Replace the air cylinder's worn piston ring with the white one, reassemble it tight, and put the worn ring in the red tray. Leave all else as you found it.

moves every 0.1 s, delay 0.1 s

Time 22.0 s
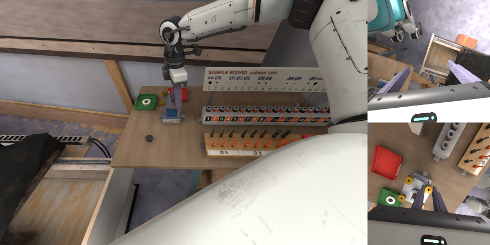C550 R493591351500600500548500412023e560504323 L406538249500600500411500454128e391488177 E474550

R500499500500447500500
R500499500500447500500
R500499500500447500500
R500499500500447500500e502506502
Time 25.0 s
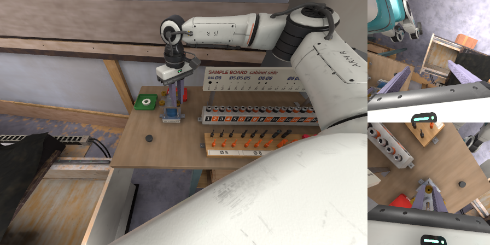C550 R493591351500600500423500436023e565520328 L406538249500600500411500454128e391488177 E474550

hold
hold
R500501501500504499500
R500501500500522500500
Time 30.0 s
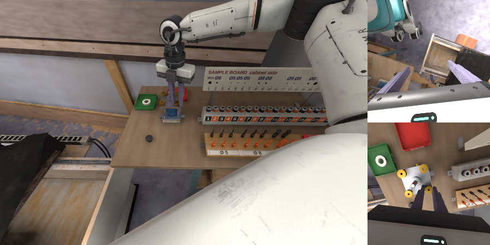C550 R493591351500600500599500483024e562508325 L406538249500600500411500454128e391488177 E474550

R500499500500447500500
R500499500500447500500
R499499500500447500500
R499499500500447500500e500504501
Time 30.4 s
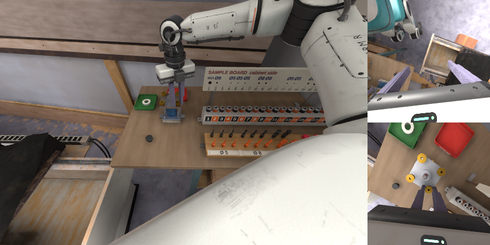C550 R493591351500600500580500559024e563512326 L406538249500600500411500454128e391488177 E474550

R499499500500447500500
R499498500500447500500
R499498500500446500500
R499498500500446500500e501504501
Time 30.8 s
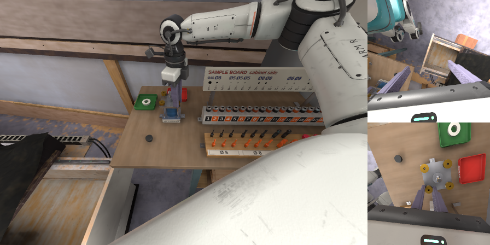C550 R493590351500600500513500599024e563514327 L406538249500600500411500454128e391488177 E474550

R499498500500447500500
R499498500500447500500
R499498499500447500500
R499498499500447500500e500501500
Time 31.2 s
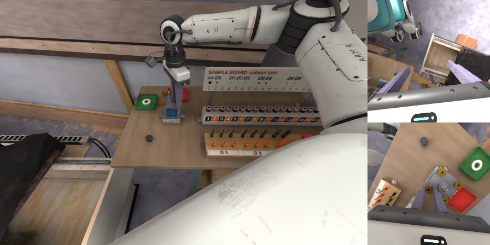C550 R493590352500600500438500578024e564517327 L406538249500600500411500454128e391488177 E474550

R499498499500446500500
R499498499500446500500
R499498499500447500500
R499498499500447500500
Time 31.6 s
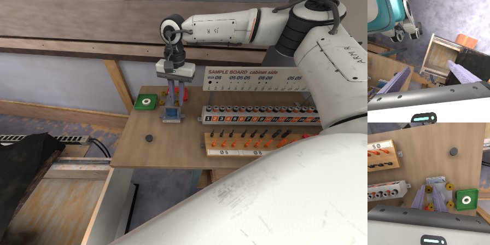C550 R493590352500600500400500509024e564518327 L406538249500600500411500454128e391488177 E474550

R500497499500447499500e500500500
R500497499500450499500
R500497499500469500500
R500497499500489500500
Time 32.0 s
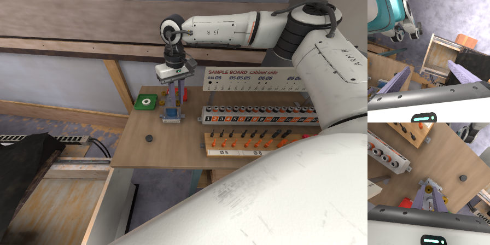C550 R493590352500600500420500439024e565519328 L406538249500600500411500454128e391488177 E474550

hold
hold
R500497499500500500510
hold
hold
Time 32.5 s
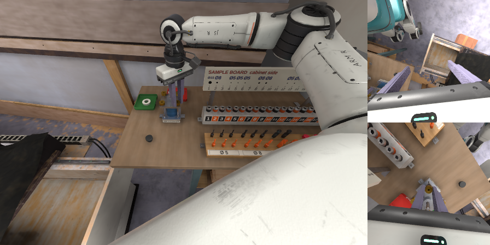C550 R493590351500600500423500436024e565519327 L406538249500600500411500454128e391488177 E474550

hold
R500502500500504499500
R500502501500523500500
R501501500500542500500
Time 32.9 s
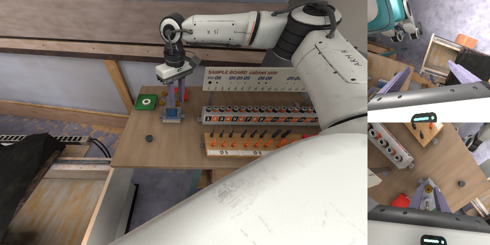C550 R493590351500600501419500441034e564519328 L406538249500600500411500454128e391488177 E474550

R501500500500551500500
R500500500500553500500e498494499
R500501500500554500500
R500500500500553501500
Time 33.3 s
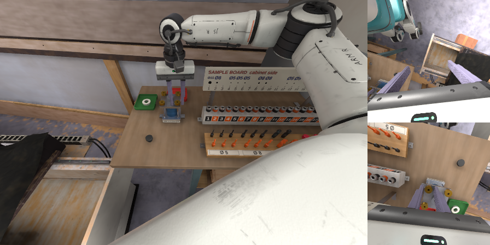C550 R493590352500600501401500514034e564517327 L406538249500600500411500454128e391488177 E474550

R500500500500553501500
R500500500500553500500e499492498
R500500500500553500500
R500500500500553500500
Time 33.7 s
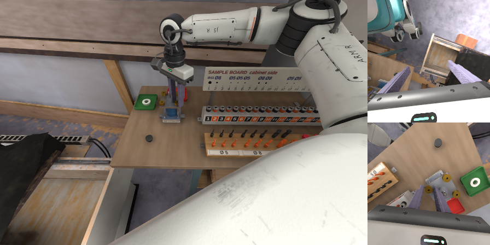C550 R493590352500600500441500581034e563515327 L406538249500600500411500454128e391488177 E474550

R500501500500553500500
R500500500500553501500
R500500500500554501500e500493498
R500500500500554500500
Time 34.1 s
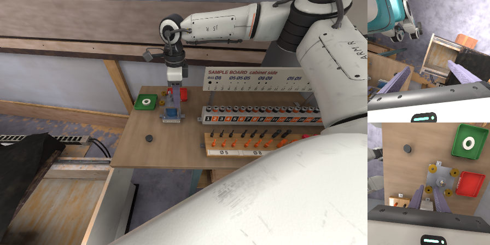C550 R493590352500600500518500598034e563513326 L406538249500600500411500454128e391488177 E474550

R499500500500553500500
R500500500500553500500
R501500500500553500500
R500500500500553500500e499491497
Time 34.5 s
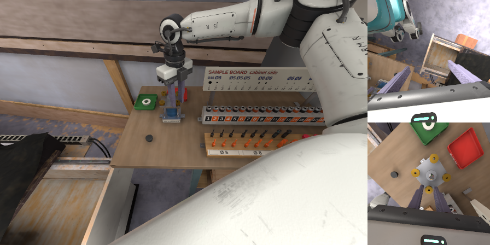C550 R493590352500600500584500555034e563510326 L406538249500600500411500454128e391488177 E474550

R499500499500553500500
R500500500500553500500
R500501500500553500500
R500500500500553500500
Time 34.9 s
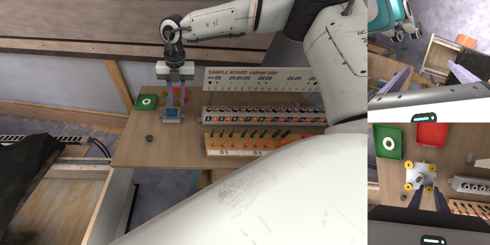C550 R493590352500600500598500478034e562507325 L406538249500600500411500454128e391488177 E474550

R500500500500553500500e496489496
R500500500500553500500
R500500500500553500500
R500501500500550500500
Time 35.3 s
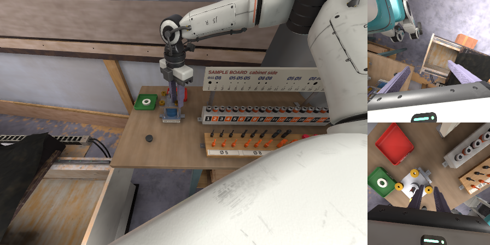C550 R493590352500600500552500415034e560503323 L406538249500600500411500454128e391488177 E474550

R500500500500531500500
hold
hold
R500500500500500500500
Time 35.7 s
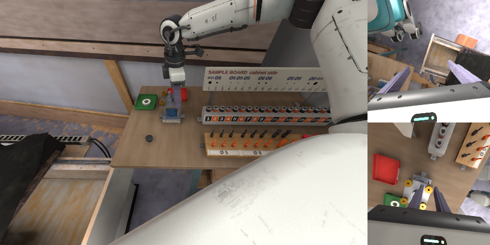C550 R493590352500600500517500401034e559502323 L406538249500600500411500454128e391488177 E474550

hold
hold
R500500500500500500466
hold
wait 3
